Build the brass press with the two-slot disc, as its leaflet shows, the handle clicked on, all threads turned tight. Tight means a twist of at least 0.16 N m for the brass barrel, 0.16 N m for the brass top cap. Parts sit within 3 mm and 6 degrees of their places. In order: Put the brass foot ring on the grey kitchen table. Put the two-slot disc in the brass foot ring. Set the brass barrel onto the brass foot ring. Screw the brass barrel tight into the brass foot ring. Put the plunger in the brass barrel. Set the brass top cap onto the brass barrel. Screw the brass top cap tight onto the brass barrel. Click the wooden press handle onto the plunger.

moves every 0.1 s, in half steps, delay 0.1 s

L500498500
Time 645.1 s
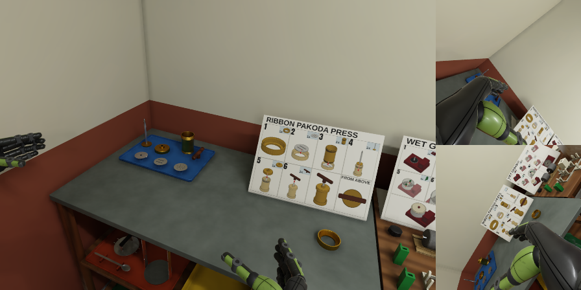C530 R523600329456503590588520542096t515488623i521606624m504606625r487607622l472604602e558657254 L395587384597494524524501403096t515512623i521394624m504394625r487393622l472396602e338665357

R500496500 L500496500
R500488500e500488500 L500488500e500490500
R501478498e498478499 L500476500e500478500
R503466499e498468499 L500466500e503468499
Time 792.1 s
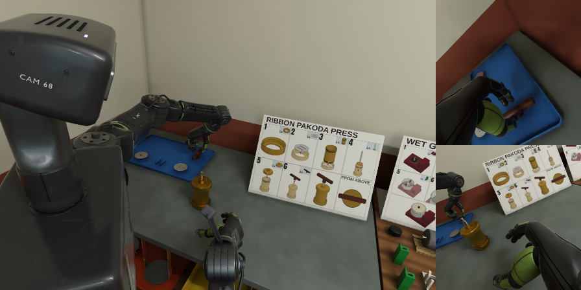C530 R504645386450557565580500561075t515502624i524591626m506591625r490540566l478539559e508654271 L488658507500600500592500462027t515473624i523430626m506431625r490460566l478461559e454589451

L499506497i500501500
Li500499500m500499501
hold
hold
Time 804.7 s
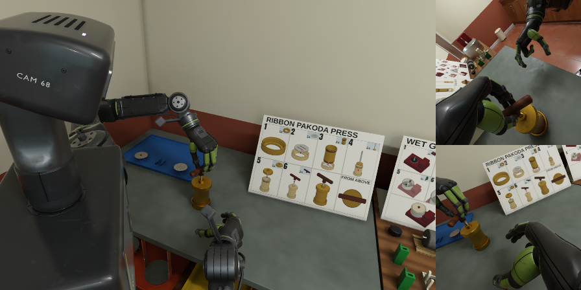C530 R504644386450557565580500561075t515502624i524591626m506591625r490540566l478539559e508654271 L495628433505600496422507562015t515470624i524439625m506439626r490460566l478461559e403590442

Lt501486496i499505498m500507497l501499497
L499494497i499506498r500500497
L499490497m499507497r500500497l501500498
L499486497i499506498r500500497l500500498
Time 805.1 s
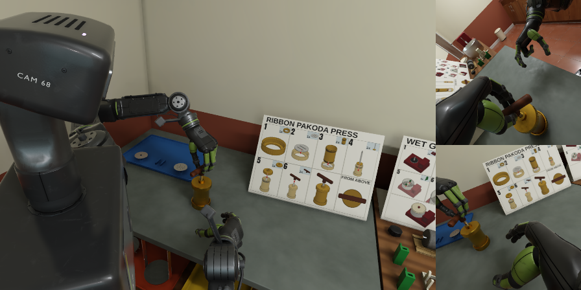C530 R504644386450557565580500561075t515502624i524591626m506591625r490540566l478539559e508654271 L495628433505600496422507562013t515468624i523440625m507440625r490460562l479460556e403590442

L499486497r500500497l500500498
Lr500500497l500500498
L499494497
Lr500499497l500499498
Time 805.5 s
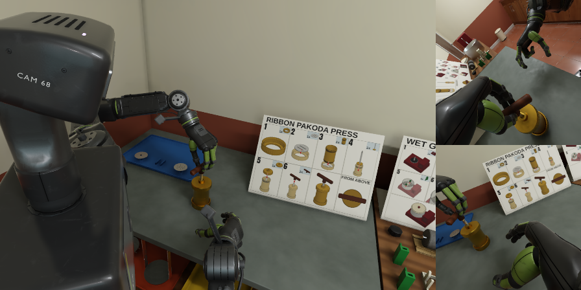C530 R504644386450557565580500561075t515502624i524591626m506591625r490540566l478539559e508654271 L495626433505600496422507562013t515468624i523440625m506440625r490460559l479460554e403590442

hold
hold
L499502497r500499499l500499499
L499506497
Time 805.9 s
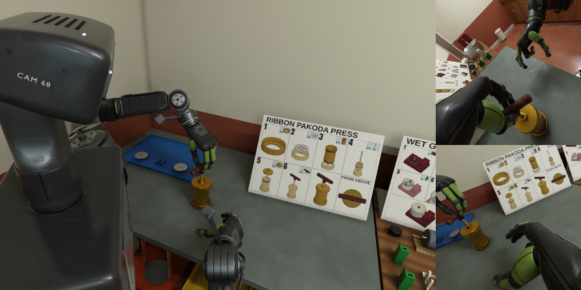C530 R504644386450557565580500561075t515502624i524591626m506591625r490540566l478539559e508654271 L495626433505600496422507562013t515468624i523440625m506440625r490459557l478459552e403590442

L499506497
L501504498r499499499l500499499
L501502498
hold
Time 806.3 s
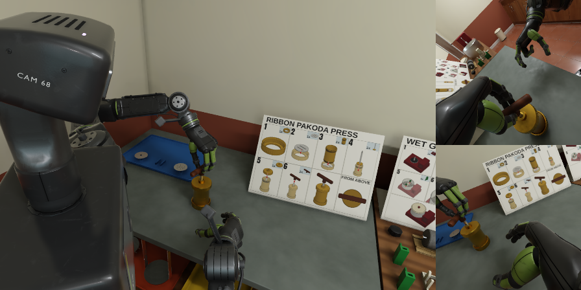C530 R504645386450557565580500561075t515502624i524591626m506591625r490540566l478539559e508654271 L495628433505600496422507562013t515468624i523440625m506440625r490458556l478458551e403590442

hold
L499498497t500491498i500504499m500505499r500499500
Lt500497499i500501499m500502499
Lt500501500i500499500m500499500r500501500
Lt500503500i500497500m500497500r500501500
Lt500505500i500495500m500495500
Lt500517500i500483500m500481499r500501504l501502503
Lt500527500i500473500m500475500l501503505
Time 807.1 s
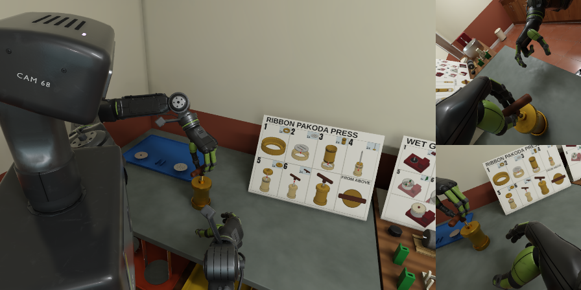C530 R504645386450557565580500561075t515502624i524591626m506591625r490540566l478539559e508654271 L495628433505600496422507562021t515472624i524435625m506436625r490458556l478458551e403590442

Lt500526500i500473500m500474500r500501507l500501503
Lm500483500l501502503
Lr500501503l501501504
Lr500500502
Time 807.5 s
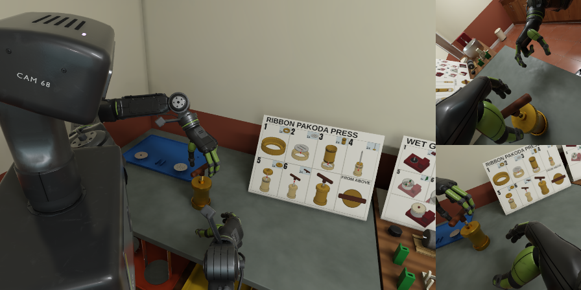C530 R504644386450557565580500561075t515502624i524591626m506591625r490540566l478539559e508654271 L495628433505600496422507562077t515499624i524407625m506408625r490460563l479461556e403590442

Lr500500502
Lr500500502
Ll500500501
L499494497r500500501
L499472497
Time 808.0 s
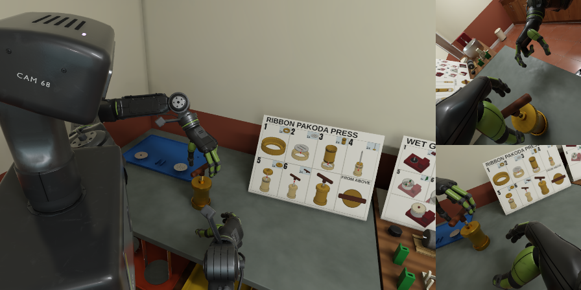C530 R504644386450557565580500561075t515502624i524591626m506591625r490540566l478539559e508654271 L495628433505600496422507562080t515501624i524406625m506406625r490460565l479461559e403590442

L496448495
L477434491
L458432484
L444438480
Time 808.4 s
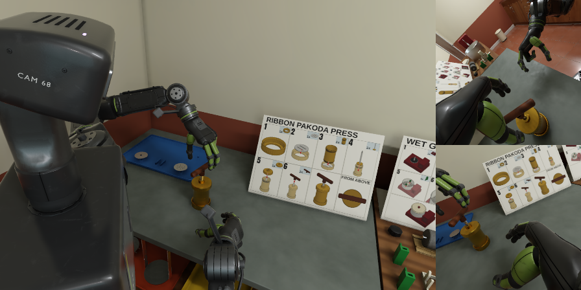C530 R504645386450557565580500561075t515502624i524591626m506591625r490540566l478539559e508654271 L492617432506600496422507562080t515501624i524406625m506406625r490460566l479461559e401591441

L440448480
L449458483
L463470487
L482484491e491512495
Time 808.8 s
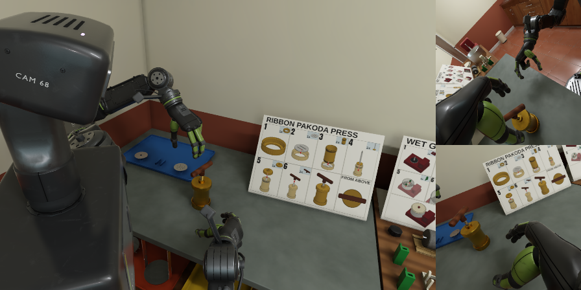C530 R504644386450557565580500561075t515502624i524591626m506591625r490540566l478539559e508654271 L480607428506600496422507562080t515501624i524406625m506406625r490460566l479461559e395594437

hold
L501498498
hold
hold
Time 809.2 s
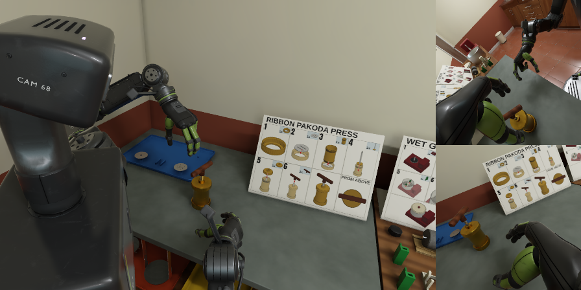C530 R504644386450557565580500561075t515502624i524591626m506591625r490540566l478539559e509654271 L478606428506600496422507562080t515501624i524406625m506406625r490460566l479461559e395595437

hold
hold
hold
hold
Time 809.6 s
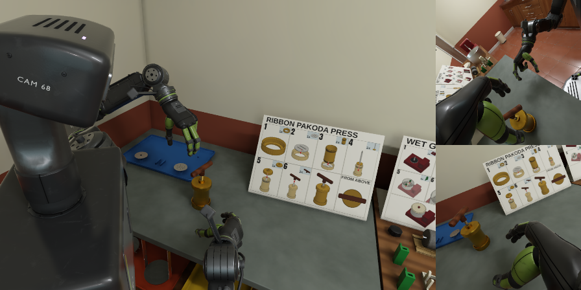C530 R504644386450557565580500561075t515502624i524591626m506591625r490540566l478539559e509654271 L478606428505600496422507562080t515501624i524406625m506406625r490460566l479461559e395595437

hold
hold
hold
hold
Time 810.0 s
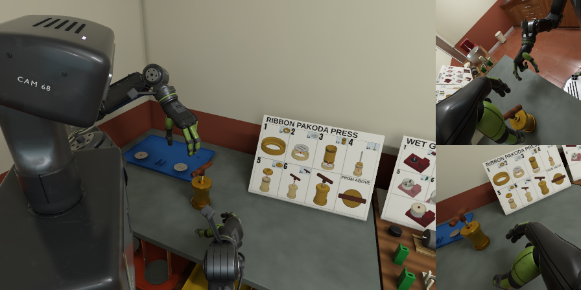C530 R504644386450557565580500561075t515502624i524591626m506591625r490540566l478539559e509654271 L478606428505600496422507562080t515501624i524406625m506406625r490460566l479461559e395595437

done
